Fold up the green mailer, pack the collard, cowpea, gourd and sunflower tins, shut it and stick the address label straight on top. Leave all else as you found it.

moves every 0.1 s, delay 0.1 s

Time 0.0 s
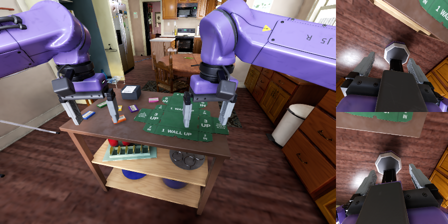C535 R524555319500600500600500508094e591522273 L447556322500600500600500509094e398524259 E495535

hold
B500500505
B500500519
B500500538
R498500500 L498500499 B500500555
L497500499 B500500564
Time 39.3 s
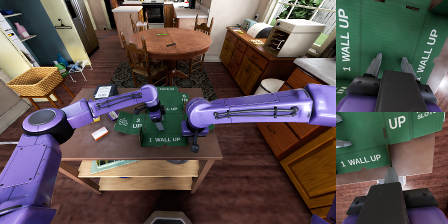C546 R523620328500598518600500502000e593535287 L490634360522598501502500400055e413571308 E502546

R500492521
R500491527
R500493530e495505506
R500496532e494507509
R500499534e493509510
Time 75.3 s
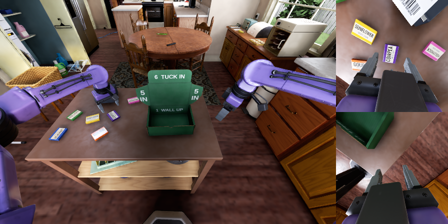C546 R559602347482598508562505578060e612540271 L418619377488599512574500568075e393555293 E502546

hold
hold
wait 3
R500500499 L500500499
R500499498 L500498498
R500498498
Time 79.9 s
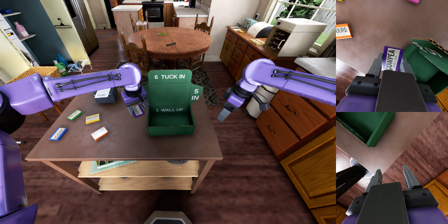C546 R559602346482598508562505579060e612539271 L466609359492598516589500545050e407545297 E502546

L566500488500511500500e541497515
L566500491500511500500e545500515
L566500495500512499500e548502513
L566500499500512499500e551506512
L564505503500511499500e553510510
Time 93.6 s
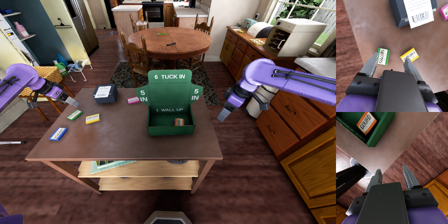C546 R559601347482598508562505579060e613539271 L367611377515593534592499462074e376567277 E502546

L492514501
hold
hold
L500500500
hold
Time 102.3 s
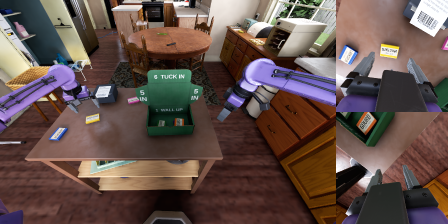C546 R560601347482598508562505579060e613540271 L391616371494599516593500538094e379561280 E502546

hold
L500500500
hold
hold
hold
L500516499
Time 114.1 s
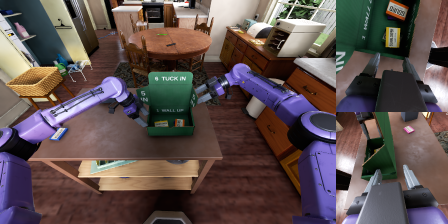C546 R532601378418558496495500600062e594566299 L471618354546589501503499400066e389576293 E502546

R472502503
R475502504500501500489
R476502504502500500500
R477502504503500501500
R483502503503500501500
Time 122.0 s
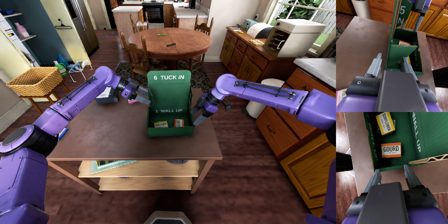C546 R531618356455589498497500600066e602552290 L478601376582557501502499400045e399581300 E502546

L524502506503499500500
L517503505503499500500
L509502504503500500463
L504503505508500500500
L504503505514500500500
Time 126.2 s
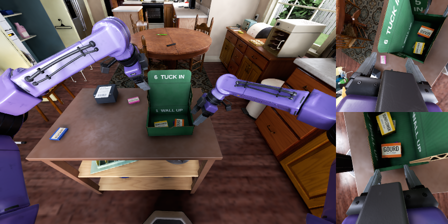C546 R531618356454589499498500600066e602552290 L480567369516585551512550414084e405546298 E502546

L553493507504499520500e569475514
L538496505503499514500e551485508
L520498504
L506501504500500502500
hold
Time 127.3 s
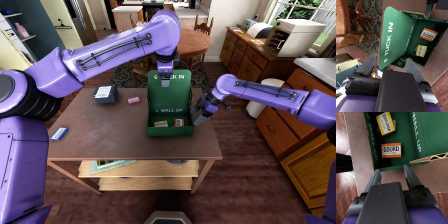C546 R531618357454589499498500600066e602552290 L496565370498584555503555416084e425540302 E502546

L500519514
hold
hold
hold
L500502504500499500460
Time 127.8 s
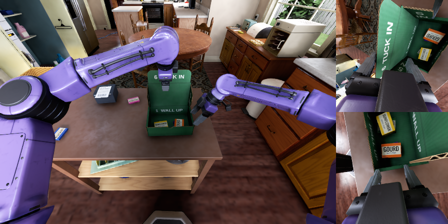C546 R531618356454589499498500600066e602552290 L495574376498584554503555416084e426544304 E502546

L500502504500499500460
L500502503500500500460
L500506503499500500460
hold
hold
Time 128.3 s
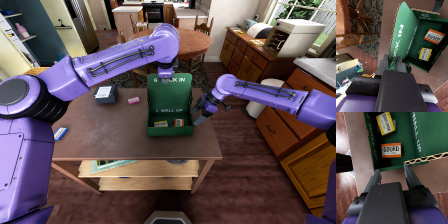C545 R531618357454589499498500600066e602552291 L495572376498583556503556417007e426543305 E502546

L499511506500500500500
L500512504506500500500e491507501
L500513502514500501500e484506499
L500514501520500501500e481506498
L500513501522500501500e482504497
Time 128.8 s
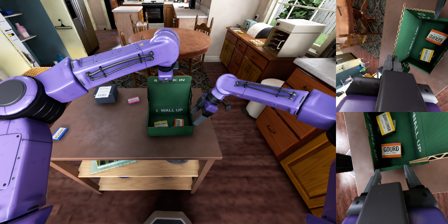C546 R531617357454589499498500600066e602552290 L495572375498578562503562422007e423544304 E502546

L500513502522500501500e485505498
L500513503522500501500e489504499
L500513505522500501500e492506501
L500513505522500501500e495508502
L499513506522500501500e497509503
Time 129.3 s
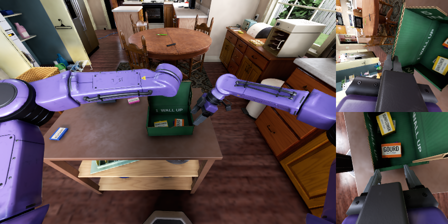C546 R531618357454589499498500600066e602552290 L495576374497548588502588452007e417546303 E502546

L499512506522500501500e500510504
L499512507523500501500e503512506
L499512507523500501500e505514507
L499512507523500501500e507517508
L499512508522500501500
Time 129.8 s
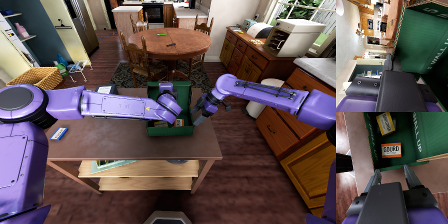C546 R531618357454589499498500600066e602552290 L495579375496517598501599483007e417550305 E502546

L499512508523500501500
L499512508521500501500
L499509507515500501500
L499506504506500501500
L499501500494500500500
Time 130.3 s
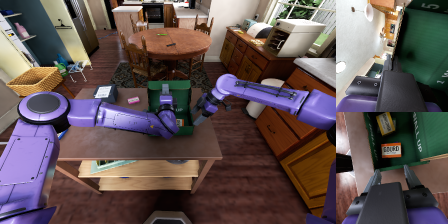C546 R531618356454589499498500600066e602552290 L495582376497483599500599517007e422558308 E502546

L499498496484500499505
L499495493478500499500
L500495490476500499509e488485492
L501493486475500499500
L501492484476500499504
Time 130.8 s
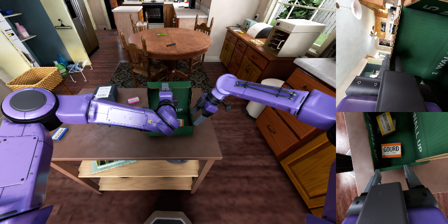C546 R531618357454589499498500600066e602552290 L495580372496509600500600491016e417551305 E502546

L501488482476500499500
L501486481476500499510
L501481482476500499500e496483491
L502479486477500499530e500485493
L505475502480500499500e508488497
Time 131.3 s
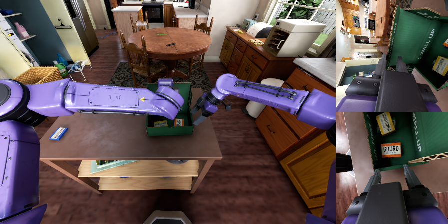C546 R531618356454589499498500600066e602552290 L496572363497544589502590456045e415543301 E502546

L509473518485500500500e517491501
L512471529488500500500e523494503
L514473533489500500510e529496505
L516482537488500499500e536500507
L518494540487500499500e542505509
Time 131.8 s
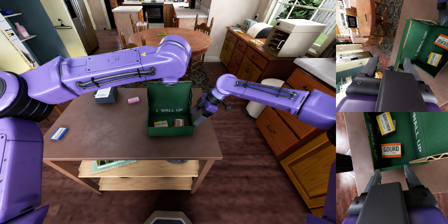C546 R531618356454589499498500600066e602552290 L500559370497564577502577436070e426540302 E502546

L515503532491500499500
L509505520495500500500
hold
hold
hold
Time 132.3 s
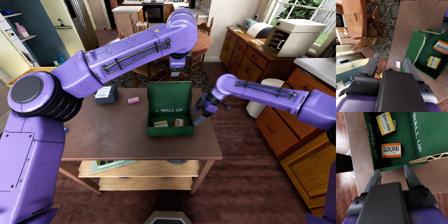C546 R531618356454589499498500600066e602552290 L505559379497572569502569428070e435541304 E502546

hold
L502516509496500499500
L504527512492500499500
L504529510489500499500
L502521501489500500500
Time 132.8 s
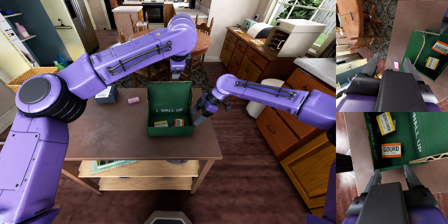C546 R531618356454589499498500600066e602552290 L506564381498576565503565424070e436543305 E502546

L501515485489500500500e499503501
L501516472489500500500e492501500
L501520466488500499500e488501500
L501525465487500499500e489502501
L501529467485500499500
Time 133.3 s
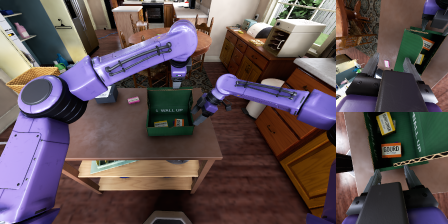C546 R531617356454589499498500600066e602552290 L507571371498586552503552415070e436544305 E502546

L501533469485500500500
L501536472485500500500
L501539474485500500500
L501541478484500499500e496516506
L501541482485500499500
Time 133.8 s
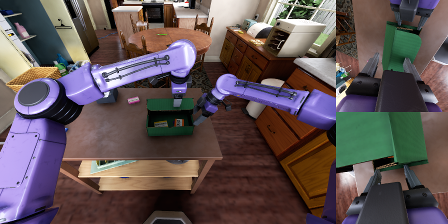C546 R531618356454589499498500600066e602552290 L507588355499596529503529404070e432548307 E502546

L501537488490500500500
L500531495495500500500
L500526503498500500500
L499523510498500500500
L499521515497500500500e505516505
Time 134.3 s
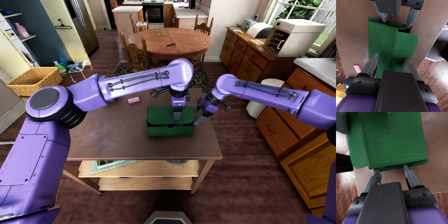C546 R531618357454589499498500600066e602552290 L507600351499598520504520402070e431553308 E502546

L499520517497500500500
L499519517497500500500
L499517516
L499513512499500500500
L500508509
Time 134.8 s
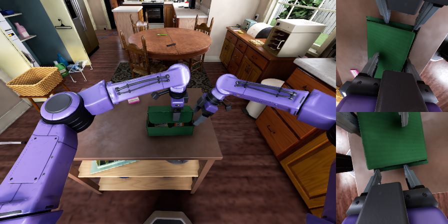C546 R531618357454589499498500600066e602552290 L507608357500599516503516401070e433558310 E502546

hold
hold
L500503505
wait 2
L499507503503500500500
L499511501507500500500
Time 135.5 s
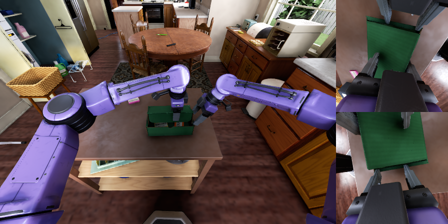C546 R531618357454589499498500600066e602552290 L507609357500599516503516401070e433559310 E502546

L499514498512500501500
L500513496514500501500
L500510494507500500500
L501507492499500500523
L501508489495500500500e497504500
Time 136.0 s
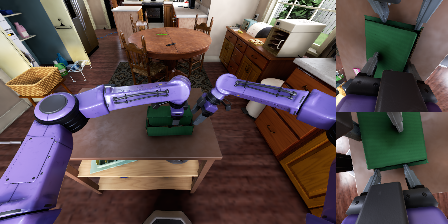C546 R531618356454589499497500600066e602552290 L507613354499596529503529404089e429559310 E502546

L501510487496500500500e498506501
L501512488493500500500
L500511492489500500500
L500511497487500499500
L500512499488500499500
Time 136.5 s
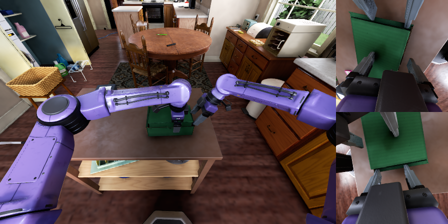C546 R531618356454589498497500600066e602552290 L507617349499598518504518402094e429561310 E502546

L500513501491500499500
L500514502494500500500
hold
L500510502
L500510502497500500500
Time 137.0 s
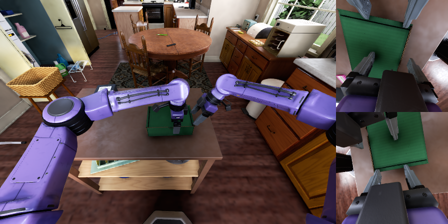C546 R531618357454589499497500600066e602552291 L508619349500599511504511401094e431563311 E502546

hold
hold
R499507500 L500500502
R499495500 L500490502
R499483500 L500478502e503490499
R499471501500501499470 L498468502499500500460e501487498
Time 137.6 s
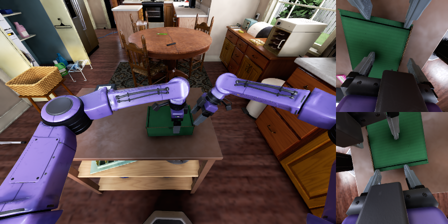C546 R531615355456590498497501600066e602549288 L507615348500600509504509400094e431560308 E502546

R498465502501505499500 L486466505504500500460e489485496
R497467504501510499500 L471470512508499501460e476486494
R496476508500515499500 L455482521513499501479e461493492
R495484510500518500500 L445492526515499502500e454501490
R495491510500519500500 L440500527517499502500e449508487
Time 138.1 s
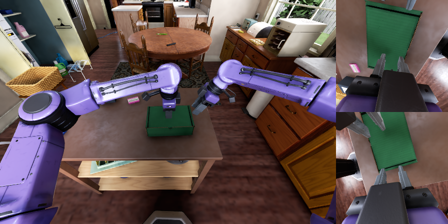C546 R530603357457590504511500599036e600544286 L496605354499598520504520402036e423556307 E502546

R495492510500520500500 L439501527517498502500e450510484
R496494509500520500500 L439501527518498502500e451512481
R496493509501520500500 L439501527518499502500e453513478
R496494509501520500500e493488497 L440501527518499502500e456515476
R496493509500519500500e491488498 L440500527517499502500e459516474
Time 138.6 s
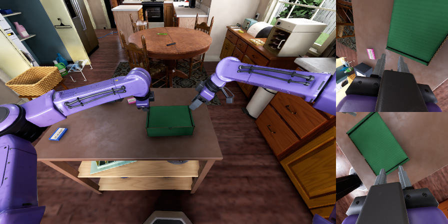C546 R528600362460590518541500591036e598538284 L469605366496589546505546411036e401561299 E502546

R496494509500519500500e488487498 L440500527517498501500e462516472
R496493510500520500500e486485498 L439500527518498501500e465516470
R496494509501520499500 L439500527518498502500e468516470
R497493509501519499500 L439499526518499502500
R498496506500513500500 L439499526518499502500
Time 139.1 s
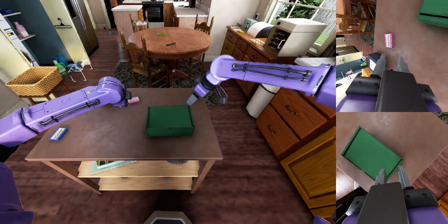C546 R526596366469590531569499572036e591530283 L438604380493571570506571430036e381569284 E502546

R500498503500506500500 L439499526518499502500
R500500501 L440498526518498502500
L440498526518498502500
Re499500500 L441501525518498501500e488512479
L443506523517499501500
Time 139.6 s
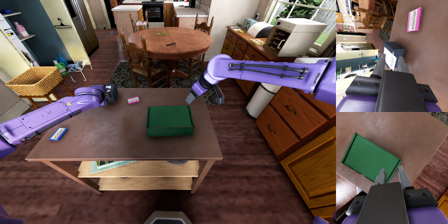C546 R526596367471590532573499568036e590529283 L414604391489551586505586450036e374572274 E502546

L459523517512499501500
L476536510507499501500
L492535504503500500500
L497521501
L500507500
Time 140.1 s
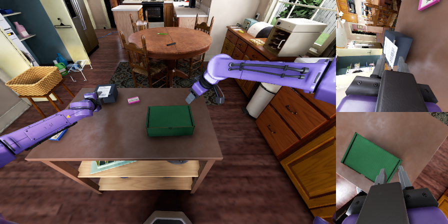C546 R526596367471590532573499568036e589529283 L399615396488538592505592462036e372578270 E502546

hold
hold
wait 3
R500499499 L500499499
R500498497 L500498498
R500498497 L501497497
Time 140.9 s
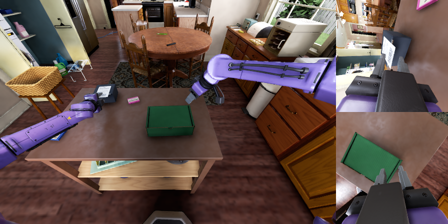C546 R526596367471590532573499568036e589529283 L399616396488538592505593462036e372578271 E502546

hold
hold
hold
L498502508
L496503515
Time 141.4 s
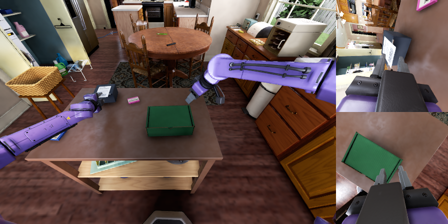C546 R526595366471590532573499568036e590528282 L400615396488538592505593462036e372578270 E502546

L497502518
L498501516500500500464
L499499509
L499498504
L500497500
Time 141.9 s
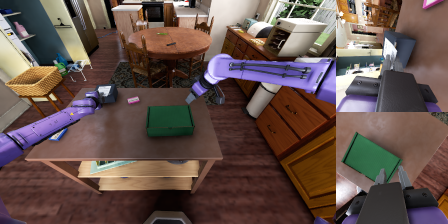C546 R526595366471590532573499568036e590528282 L398615402488538592505593463001e374578275 E502546

L500497499
L500496499
hold
hold
hold
